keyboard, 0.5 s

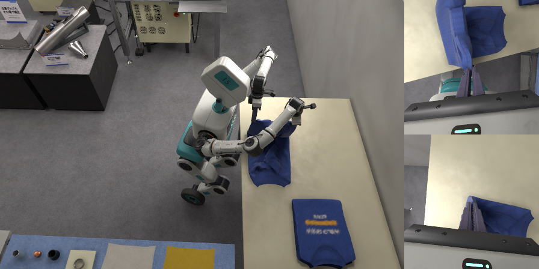R 506 1388 1026, 24 94 25, -5 27 -96, 4. L 272 1394 1056, -1 97 -23, -10 -23 -97, 6. Base. Camera 2446, -2 83 56, 100 2 0

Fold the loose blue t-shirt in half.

R> a7 f72 s72 i3 q1 j4 x3 L> a7 f70 s68 k2 z2
